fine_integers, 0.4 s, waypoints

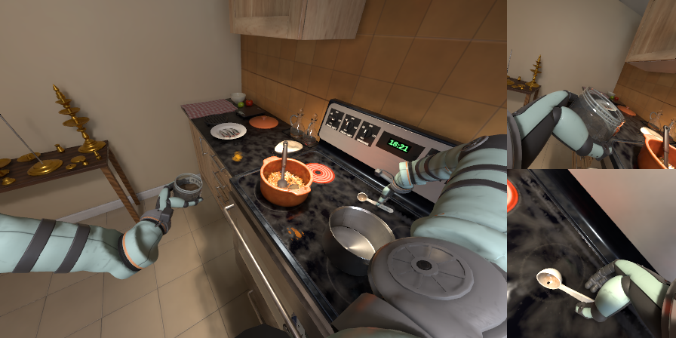R 246 -749 19, 5 32 -95, 17 -94 -31, 28, tips 13 17 104, 17 56 105, 4 58 105. L 483 -88 207, 25 -91 -34, -96 -20 -17, 56, tips 13 -4 104, 17 -74 105, 4 -70 107. Base. Camera 86 -47 577, 67 -41 -62, -51 -86 2
24599,-74944,1947,-28080,-2264,-1054,2762,1266,1693,10396,1687,5584,10547,361,5845,10472,48321,-8793,20652,15964,-14659,12876,5614,1272,-366,10373,1749,-7436,10498,430,-7043,10698,0,0,0

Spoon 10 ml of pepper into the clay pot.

24646,-75500,2092,-28737,-2366,-1141,2839,1242,1798,10429,1765,5979,10589,365,5860,10477,48314,-8792,20672,15968,-14662,12872,4103,1363,-1975,10363,1695,-6527,10473,405,-5656,10456,7,-21,-2
